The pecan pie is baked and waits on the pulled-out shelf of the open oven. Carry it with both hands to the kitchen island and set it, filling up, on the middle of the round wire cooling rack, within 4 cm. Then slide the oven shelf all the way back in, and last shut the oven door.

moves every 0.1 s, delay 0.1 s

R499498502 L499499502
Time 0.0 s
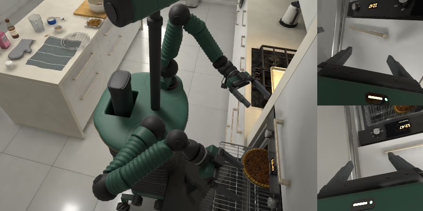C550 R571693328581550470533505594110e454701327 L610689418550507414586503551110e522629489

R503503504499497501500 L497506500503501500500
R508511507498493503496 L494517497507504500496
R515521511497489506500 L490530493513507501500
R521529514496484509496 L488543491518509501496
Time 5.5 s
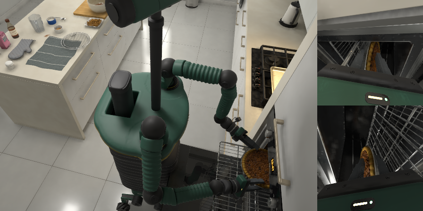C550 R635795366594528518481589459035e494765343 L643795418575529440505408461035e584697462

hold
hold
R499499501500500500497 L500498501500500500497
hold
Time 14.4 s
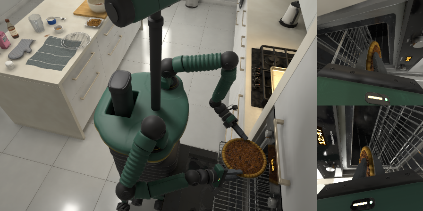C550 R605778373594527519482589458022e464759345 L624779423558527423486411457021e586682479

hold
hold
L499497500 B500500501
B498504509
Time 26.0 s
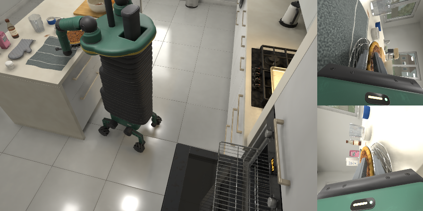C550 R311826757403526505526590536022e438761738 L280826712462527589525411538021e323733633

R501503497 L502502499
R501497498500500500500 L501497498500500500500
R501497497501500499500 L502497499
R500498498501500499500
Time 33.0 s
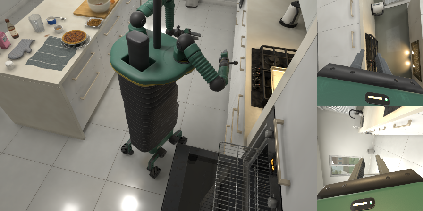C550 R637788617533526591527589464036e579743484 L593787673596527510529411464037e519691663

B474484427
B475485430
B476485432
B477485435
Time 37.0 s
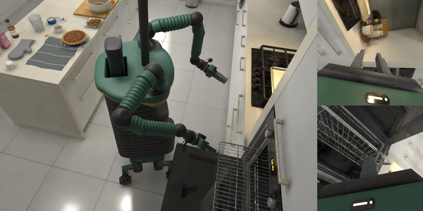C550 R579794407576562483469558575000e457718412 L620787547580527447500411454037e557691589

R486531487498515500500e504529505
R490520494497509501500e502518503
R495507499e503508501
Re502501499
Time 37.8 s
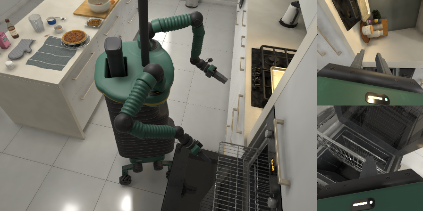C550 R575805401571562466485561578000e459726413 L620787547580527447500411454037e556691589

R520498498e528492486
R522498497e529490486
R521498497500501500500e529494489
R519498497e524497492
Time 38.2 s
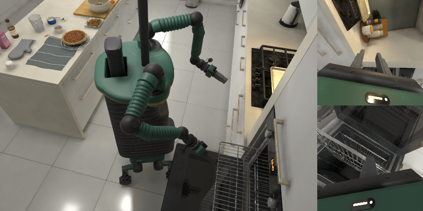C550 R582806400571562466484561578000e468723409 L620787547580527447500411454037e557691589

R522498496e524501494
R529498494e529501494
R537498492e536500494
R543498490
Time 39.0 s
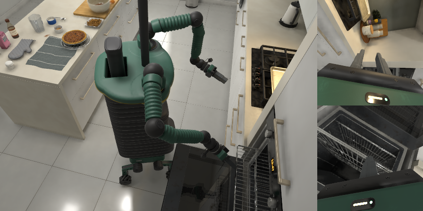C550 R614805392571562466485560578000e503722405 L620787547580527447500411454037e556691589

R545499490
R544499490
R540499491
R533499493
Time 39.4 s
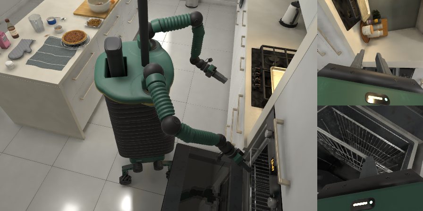C550 R634805388571562466485560578000e521721410 L620787547580527447500411454037e556691589

R524499495
R516498496
R511498497
R510498498
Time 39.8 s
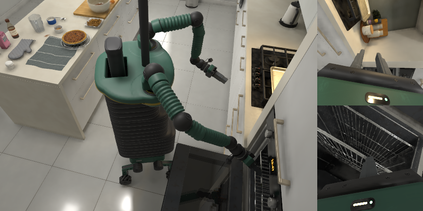C550 R644806385571562466485560578000e530721414 L620787547580527447500411454037e556691589

R510498498
R510498498
R508498498
hold
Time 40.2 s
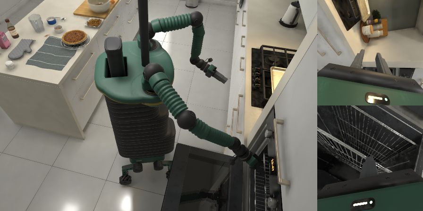C550 R647805385570562466485560578000e535721416 L619787547580527447499411454037e556691589

R506498499500500499500
hold
R505499499
R498500500
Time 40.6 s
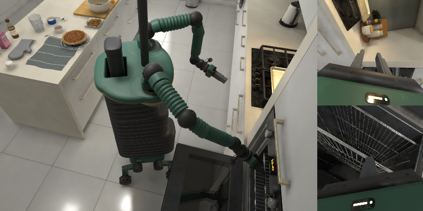C550 R648805385571562466485560579000e535721416 L619787547580527447499411454037e556691589

R488500503
R471500507
R457497510
R446496512e449504480
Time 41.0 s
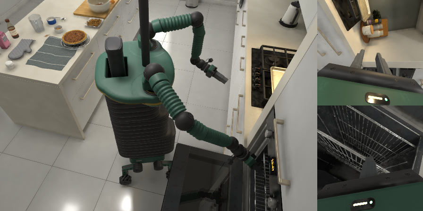C550 R641806386571562466485560578000e523721410 L621788547580527447500411454037e557691589

R442496514e446505484
R441497515499499500500
R442498516499498499510
R443499515497496498508
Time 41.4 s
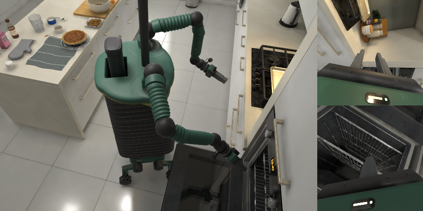C550 R617805392571561466485561578000e499723405 L620787547580527447499411454037e557691589

R443499515494494497512
R442498515492492496500
R442497515491490495510
R443496515490489495500e435507522
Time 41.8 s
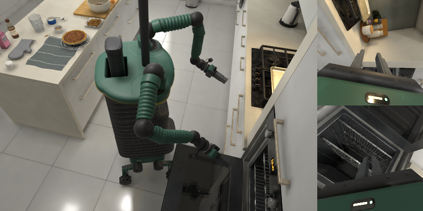C550 R593805398577554467481569570018e471727409 L620787547580527447499411454037e557691589

R445497516489489495500e447493519
R445498515489490495506e469474508
R444499515489489495500e485463500
R443498513489489494504e491466499
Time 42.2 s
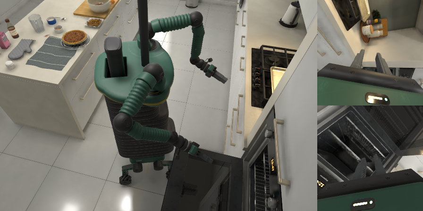C550 R570804403585543471478580555024e456718413 L620787547580527447499411454037e556691589

R442497510488489493500e493476501
R441497507486490492503e500483498
R441497506486490492500e508491495
R441496504485491491504e511500494
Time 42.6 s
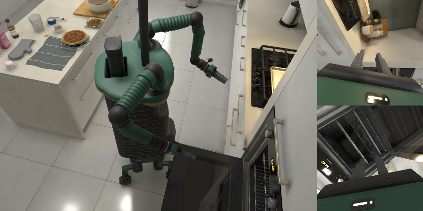C550 R546803407593530477479591535031e455710413 L620787547580527447499411454037e556691589

R441496503485491491500e511510495
R443497504486491492503e511517496
R446497504487492493500e511521497
R454496503488493494500e508521499
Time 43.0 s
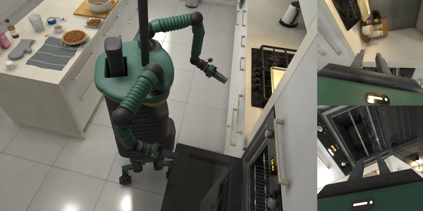C550 R522802408598515485487598514038e459716411 L620787547580527447500411454037e557691589

R466497503491495495500e504519501
R478497503494497496500e504514501
R490498502
hold
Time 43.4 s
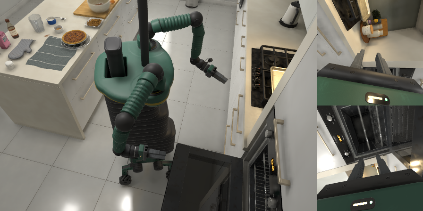C550 R510802409599507490493600502038e461721411 L620787547580527447499411454037e557691589

hold
hold
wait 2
R498498500
hold
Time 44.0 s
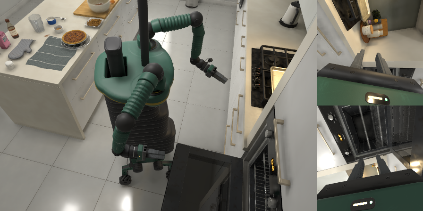C550 R510802409599507490493600502038e461721411 L620787547580527447499411454037e557691589

hold
hold
R499500501 L499499501
R499502501e500504500 L499502501e500504500
R499506501e500508500 L499506501e500508500
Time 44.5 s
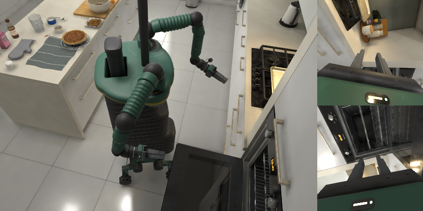C550 R510802409599507490493600502038e461722411 L620787547580527447499411454037e557692589

R499510501e500512500 L499511501e500512499
R499514500e500515500 L499514501e500515499
R499518500e500519500 L499518501e500519500
R499521501e500522500 L499521501e500522500
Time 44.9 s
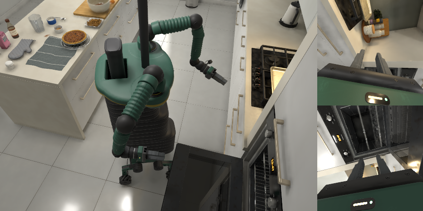C550 R510808408599507490493600502038e461729411 L620793547580527447499411454037e557698589

R499524501e500526501 L499524501e501526500
R499523501e500524501 L499523501e501524499
R499520501e500521500 L499520501e500521499
R499520501e500521500 L499520501e500521500
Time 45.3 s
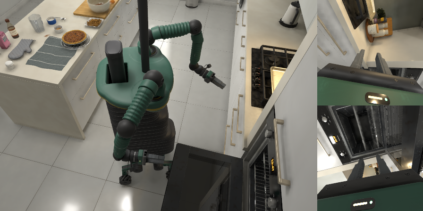C550 R510818409599507490493600502038e461739412 L620804547580527447499411454037e557709589

R499518501e500520499 L499518501e500520500
R500520501e500521500 L499520501e500521500
R500519501e501521500 L499519501e500521499
R499518501e501520500 L499518501e500520500
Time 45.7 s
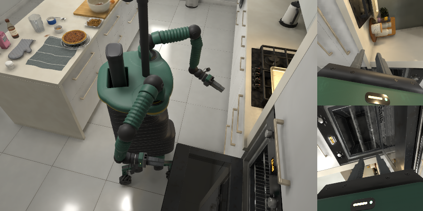C550 R510827409599507490493600502038e461748412 L620813547580527447500411454037e557718589

R499517501e500519500 L500517501e500519500
R499518501e500519500 L499518501e500519500
R499518501e500519500 L499518501e500519499
R499518501e500520500 L499518501e500519499
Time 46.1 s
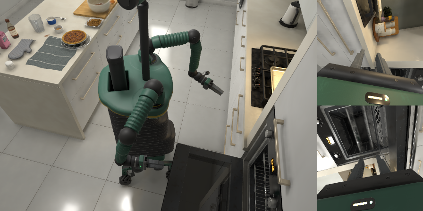C550 R510835409599507490493600502038e461756412 L620821547580527447499411454037e557726589

R499518501e500519500 L499518501e500519500
R499518501e500519500 L499518501e500519500
R499518501e500519500 L499518501e500519500
R499518500e500519500 L499518501e500519499
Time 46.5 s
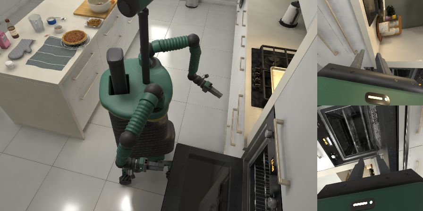C550 R510844409599507490493600502038e461765412 L620829547580527447499411454037e557734589

R499518500e500519500 L499518501e500519499
R499517501e501519499 L500518500e500519500
R500519501e501520500 L500519500e500520500
R500517501e500519500 L499517501e500518500
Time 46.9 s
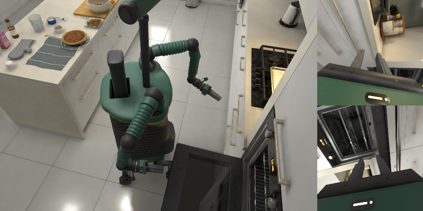C550 R510852409599507490493600502038e461773411 L620838547580527447499411454037e557743589

R499516501e500517500 L499516501e500517500
R499515501e500517500 L499516501e500517500
R499516501e500518500 L499516501e500517499
R499517501e500519500 L499517501e500518499
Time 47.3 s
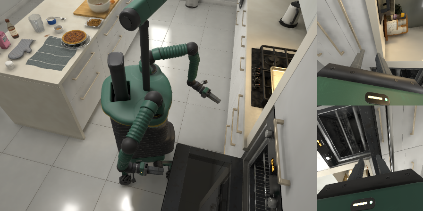C550 R510860409599507490493600502038e461780412 L620845547580527447499411454037e557750589

R499518500e500519500 L499517501e500519500
R499517500e500518500 L499517501e500518500
R499516501e500517499 L499516501e500517500
R499518501e500520499 L500518501e500520500
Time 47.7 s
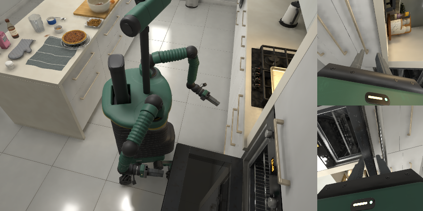C550 R510868409599507490493600502038e461788411 L620853547580527447499411454037e557758589

R500520501e500522500 L500521501e500522500
R500519501e500521500 L499520500e500521499
R499517501e500518499 L499516500e500518499
R499513501e500515498 L499512501e499514500
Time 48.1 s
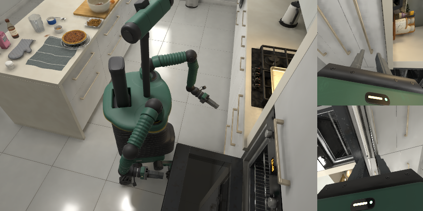C550 R510877409599507490493600502038e461797411 L620862547580527447499411454037e557767589

R499508500 L499509501
R499504500e500506500 L499505501e500506500
hold
hold
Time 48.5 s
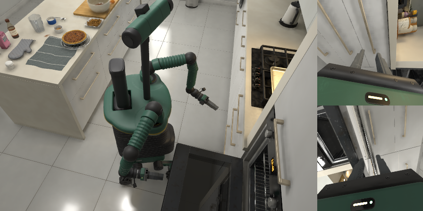C550 R510880409599507490493600502038e461800411 L620866547580527447499411454037e557770589

hold
hold
R508499500
R518500499
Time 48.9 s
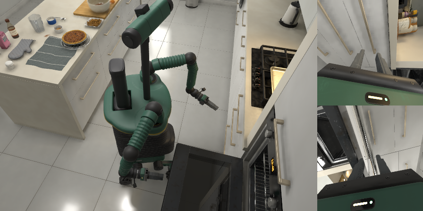C550 R511880409599507490493600502038e461800411 L620866547580527447499411454037e557770589

R526501499
R529501498
R527501498
R524500499
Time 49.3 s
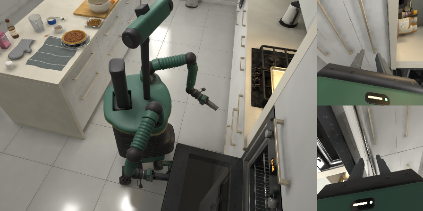C550 R522881407599507490493600502038e467800408 L620866547580527447500411454037e557770589

R522500499
R522500498
R519500498e507500498
R515500499
